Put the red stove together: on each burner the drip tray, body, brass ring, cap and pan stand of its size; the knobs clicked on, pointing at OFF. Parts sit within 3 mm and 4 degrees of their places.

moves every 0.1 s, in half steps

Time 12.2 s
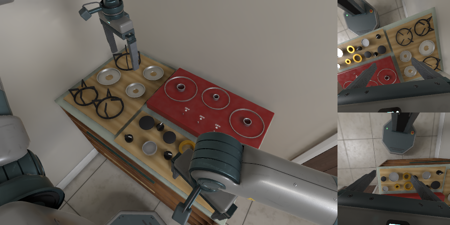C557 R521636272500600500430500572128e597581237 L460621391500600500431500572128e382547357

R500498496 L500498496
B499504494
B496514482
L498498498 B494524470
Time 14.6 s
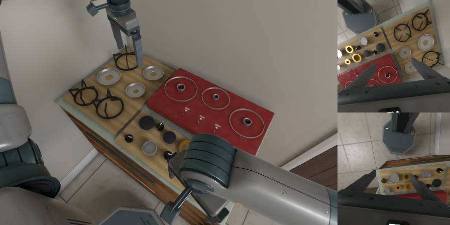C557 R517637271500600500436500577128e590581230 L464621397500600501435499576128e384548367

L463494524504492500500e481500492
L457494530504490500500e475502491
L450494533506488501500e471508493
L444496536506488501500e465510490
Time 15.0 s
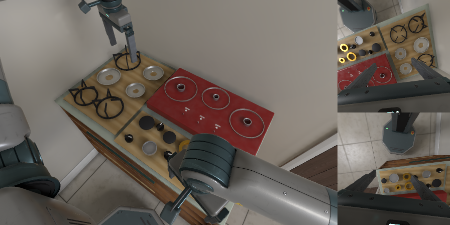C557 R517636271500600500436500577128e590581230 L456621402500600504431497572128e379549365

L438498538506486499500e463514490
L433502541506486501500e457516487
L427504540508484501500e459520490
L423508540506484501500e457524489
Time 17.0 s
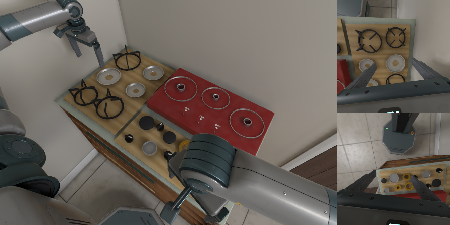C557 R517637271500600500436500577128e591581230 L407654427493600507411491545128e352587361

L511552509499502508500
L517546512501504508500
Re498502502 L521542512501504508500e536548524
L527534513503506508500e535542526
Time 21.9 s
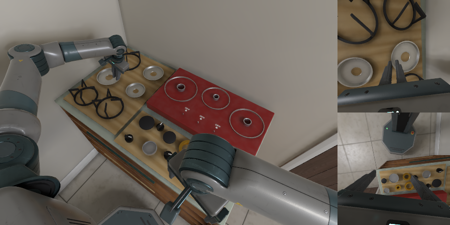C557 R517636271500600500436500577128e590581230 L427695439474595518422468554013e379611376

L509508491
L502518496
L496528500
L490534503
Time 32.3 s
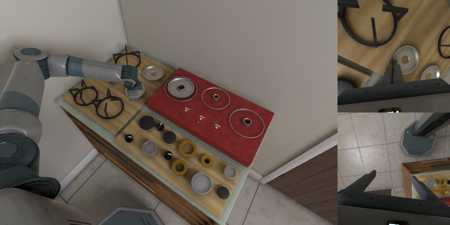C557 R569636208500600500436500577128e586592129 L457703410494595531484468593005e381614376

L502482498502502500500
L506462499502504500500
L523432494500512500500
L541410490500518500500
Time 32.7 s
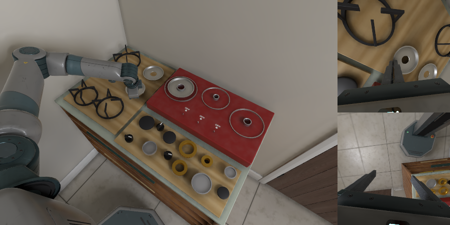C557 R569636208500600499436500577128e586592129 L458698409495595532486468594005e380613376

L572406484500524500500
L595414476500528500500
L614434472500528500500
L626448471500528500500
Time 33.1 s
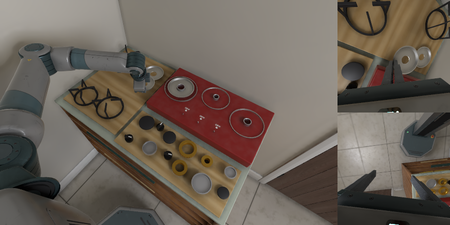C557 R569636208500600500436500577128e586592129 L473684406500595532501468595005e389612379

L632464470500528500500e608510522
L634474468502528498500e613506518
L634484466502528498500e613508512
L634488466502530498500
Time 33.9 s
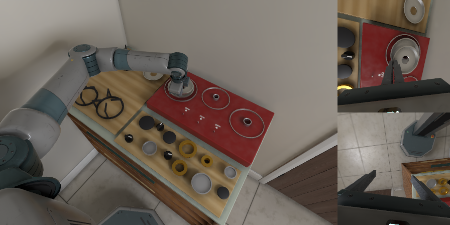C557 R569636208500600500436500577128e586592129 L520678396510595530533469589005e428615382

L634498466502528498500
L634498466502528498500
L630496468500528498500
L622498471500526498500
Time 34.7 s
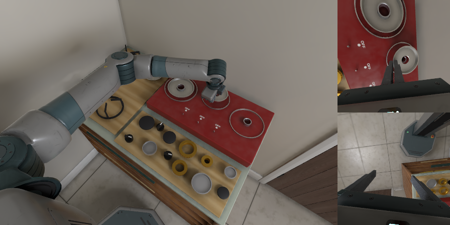C557 R569637208500600500436500577128e586592129 L557680387518595526555468578005e460616374

L502504500
L498502500500500498500
hold
hold
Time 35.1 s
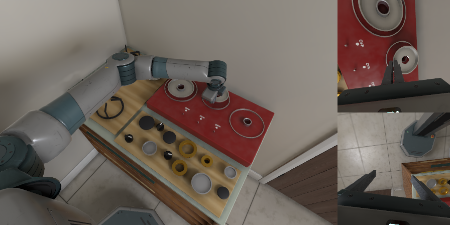C557 R569636208500600500436500577128e586592128 L558681387518595527555468577005e460617373

hold
L498510502500500502500
L496524502
L496534500500500502500
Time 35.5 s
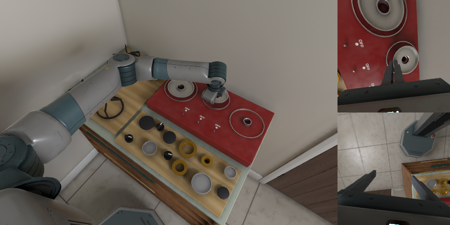C557 R569636208500600500436500577128e586592128 L558684387517595526555469577005e460618373

L496534500500500502500
L498524500
L498514500
L498506500
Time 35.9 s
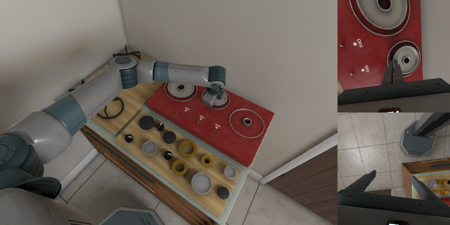C557 R569637208500600500436500577128e586592129 L558688387517595526555469578005e461620372

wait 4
L496500500
hold
hold
L496500502500500502510
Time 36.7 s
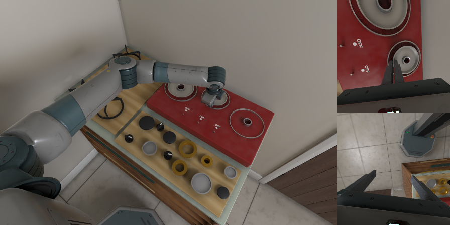C557 R569637208500600500436500577128e586592128 L558688387517595526555469578005e461621372

L496500502500500502507
hold
L496500500500500500500
L496490500
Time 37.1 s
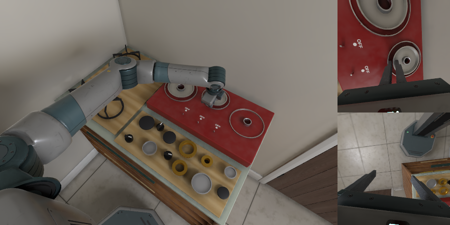C557 R569637208500600500436500577128e586592129 L557688388516595526555469578012e461621372

L494476499
L477460510500496500500
L451450529500490500500
L422454552500486498500
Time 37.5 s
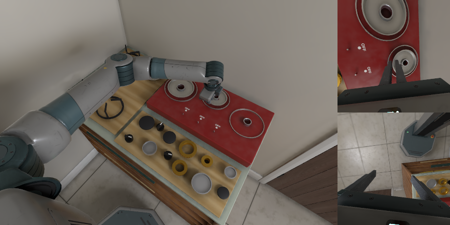C557 R569637208500600500436500577128e586592129 L553682390516595527553469579012e458618374

L400468570500482498500e418482533
L389484579500480498500e408484532
L385492582500480500500
L383498582500480500500
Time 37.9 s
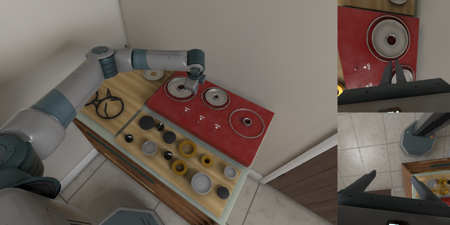C557 R569636208500600500436500577128e586592128 L534679404513595529543468585012e442615380

L383498582500480500500
L383500582500478500500
L383498582500478500500
L383500580500478500500
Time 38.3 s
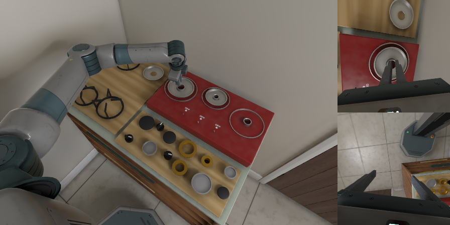C557 R569636208500600500436500577128e586592128 L514679418510595530532468589012e425615382

L383502582500480500500
L385506580500480500500e424490500
L385512580500480500500e430490498
L387524578500478500500e434494495
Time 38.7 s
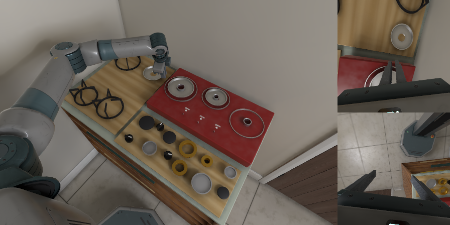C557 R569636208500600500436500577128e586592128 L494681432506595531520469593012e411613382

L389540575502478500500
L407552562502482500500
L435560543502486498500
L461554526502490498500
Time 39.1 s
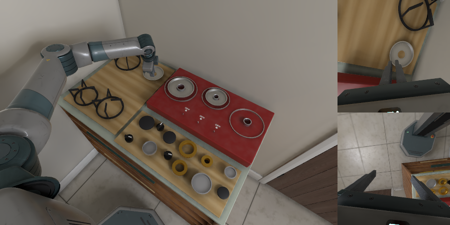C557 R569636208500600500436500577128e586592128 L479690442504595532510468594012e402614381

L483538510
L494520503
hold
L498502498
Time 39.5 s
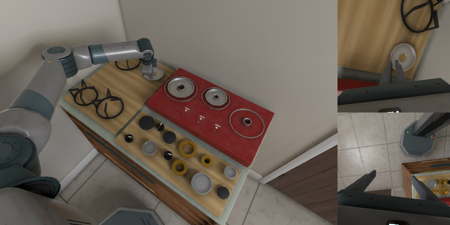C557 R569636208500600500436500577128e586592129 L478695443503595532509467594012e402617381

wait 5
L500496498
hold
L500496496
L500496496
L500496498
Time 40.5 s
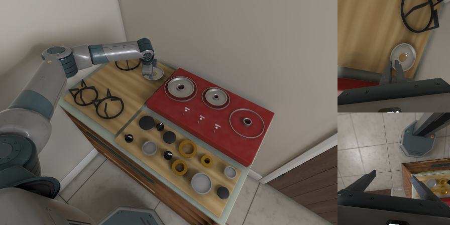C557 R569636208500600500436500577128e586592129 L478694443503595532509467594012e402617381

hold
hold
L499502494
L499506488
L500508486
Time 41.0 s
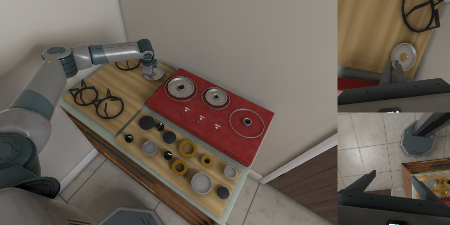C557 R569636208500600500436500577128e586592129 L478695442503595532509467594012e402617381

L500510486
L501518494
L500528502
L501534510
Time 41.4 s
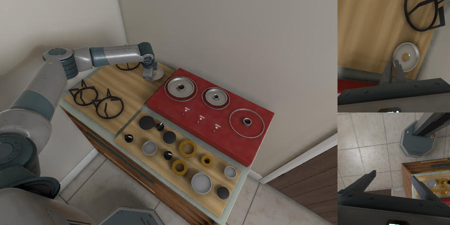C557 R569636208500600500436500577128e586592129 L479699441503595532509467594012e402618380

L501534510
L499522506
L500508502500500500500
L498500500
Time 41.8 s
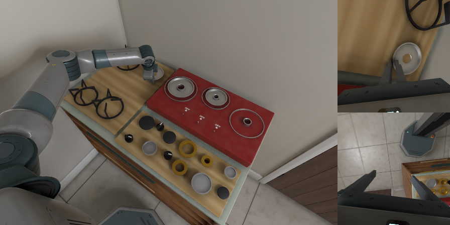C557 R569636208500600500436500577128e586592129 L479703443503595532509468594012e404620380

hold
hold
L498498500500500500488
hold
hold
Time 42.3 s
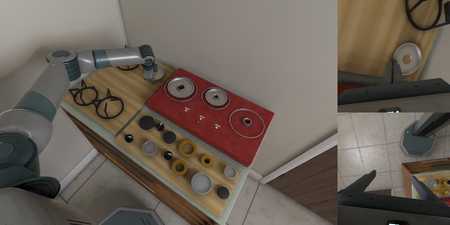C557 R569636208500600500436500577128e586592129 L479703443503595532509468594004e404620380

hold
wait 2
L500480496
L505460494500504500500
L518426484500508500500
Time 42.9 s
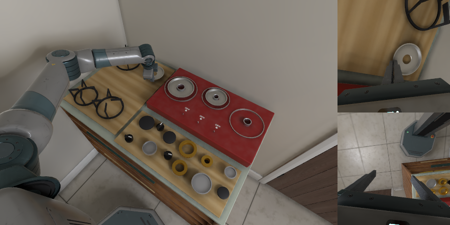C557 R569636208500600499436500577128e586592129 L479701442503595532509468594004e403619380

L531404471500514500500e501462508
L556398450500518500500
L574410433500520500500
L589432421500522500500
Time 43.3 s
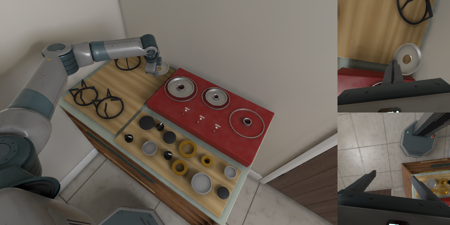C557 R569636208500600499436500577128e586592129 L485687437506595531517468593004e404614382

L598450414500522500500
L602468410500522500500
L605478407500522500500e572504502
L605488405500522500500e578504500
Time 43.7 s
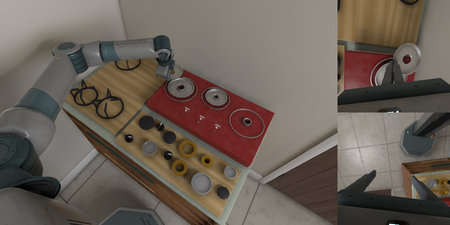C557 R569636208500600499436500577128e586592129 L502679423510595530529468590004e414613383

L605494405500522500500e585508497
L605498405500520500500e587512493
L605498407500520498500e594512490
L605498407500522498500e596510486
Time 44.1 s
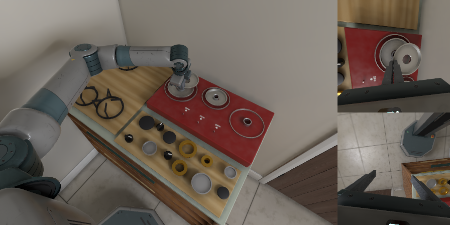C557 R569636208500600500436500577128e586592129 L523678405513595529541468585004e429615382

L605498407500522498500e598508482
L605498405500522498500e599508478
L605498405500522498500
L605496405500522498500
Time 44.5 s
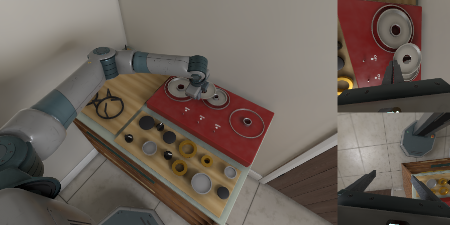C557 R569637208500600500436500577128e586592129 L542678388517595526552468579004e445616379

L605496407500520498500
L605498407502520498500
L603498406502522498500
L603498404500522498500e604498449
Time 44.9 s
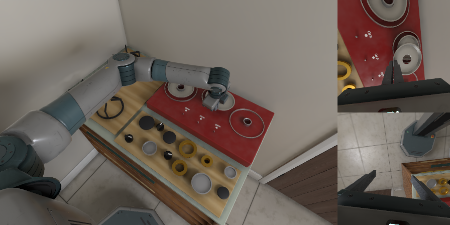C557 R569636208500600500436500577128e586592129 L560678372521595524562468572004e463617372

L603496406500522498500
L600498410500520498500
L594498416500520498500
L574504433500514498500
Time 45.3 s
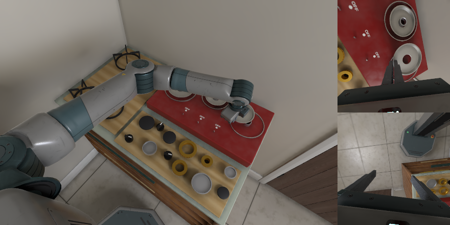C557 R569637208500600500436500577128e586592129 L578679357523595521570468564004e479617362

L549508453500510498500
L525510475
L509508489
L500504498
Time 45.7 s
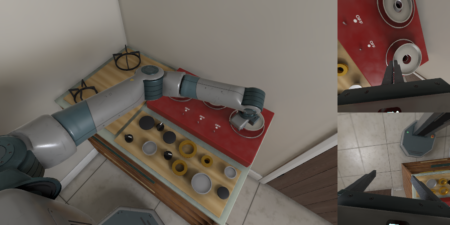C557 R569637208500600500436500577128e586592129 L585680351525595520573468561004e486618357

hold
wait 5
L496498502
hold
hold
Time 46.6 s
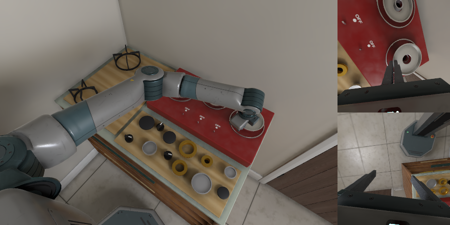C557 R569637208500600500436500577128e586592129 L585681351525595520573468561004e485618357

hold
L496508502
L494520501500500502500
L494530501
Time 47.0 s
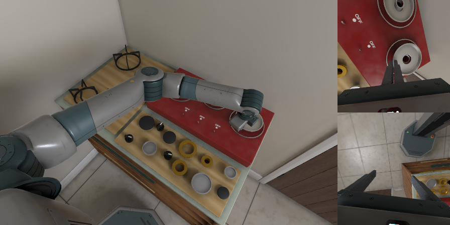C557 R569637208500600500436500577128e586592129 L585683351524595520573469561004e485619357

L496530500
L496524500
L496516500
hold
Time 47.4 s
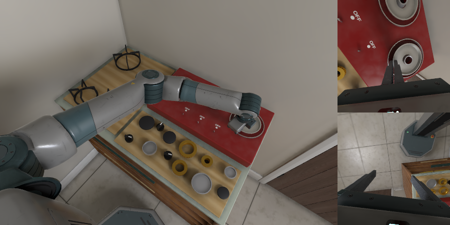C557 R569637208500600500436500577128e586592129 L585688351524595520573469561004e485622356

hold
hold
L498498500500500500510
L498498500500500500508
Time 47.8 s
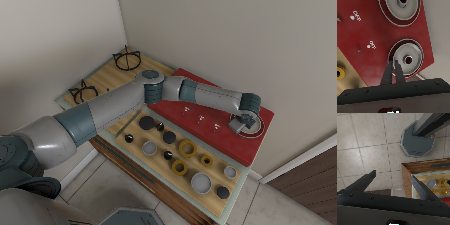C557 R569637208500600500436500577128e586592129 L585688351524595520573469561014e485622357

hold
hold
L496496500
L494484497
L489468493500500502500
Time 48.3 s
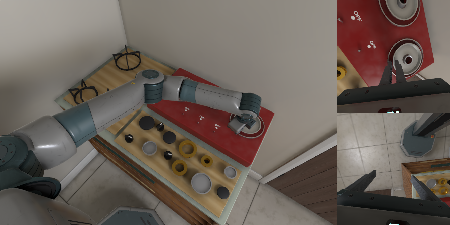C557 R569637208500600500436500577128e586592129 L585687351524595520573469561012e485622357

L471456471498500504500
L450454444493500507500e493478513
L430474420491500511500e489488513
L418494405489500513540
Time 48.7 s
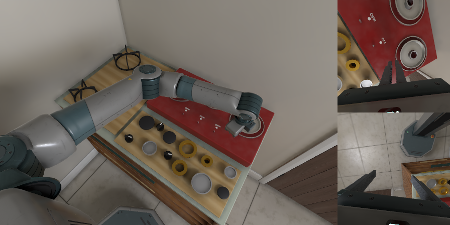C557 R569636208500600500436500577128e586592129 L577681341520597517574474562012e483618359

L411510396488500515540
L407516393488500515540
L407518393488500515540
L407518393488500515537
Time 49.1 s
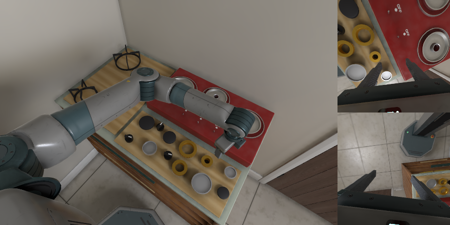C557 R569637208500600500436500577128e586592129 L562683323512599511576484563095e481622360

L407518393488500515500
L407518391488500515500
L407516391489500513500
L411516396489500513500e506532483
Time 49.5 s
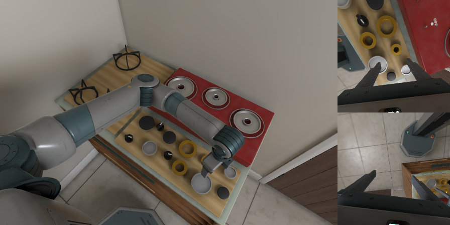C557 R569637208500600500436500577128e586592129 L546686304505600504577493564094e480628358

L423518413491500511500
L441520433493500509500
L462520458
L480516478
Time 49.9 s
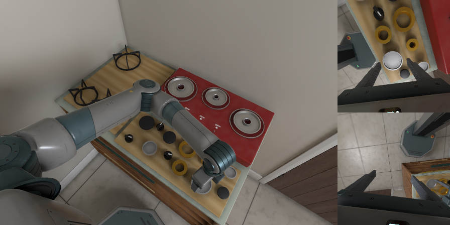C557 R569637208500600500436500577128e586592129 L537690293500600501577499564094e481633356

hold
hold
hold
hold
L498508500
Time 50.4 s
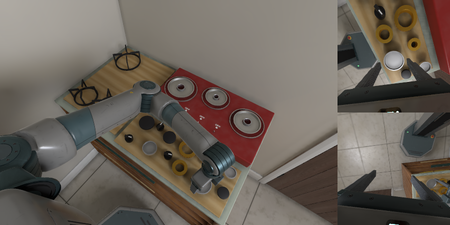C557 R569637208500600500436500577128e586592129 L537691293500600500577500564094e481634355

L496520498
L496534498
L496542498498500500500
L496542500
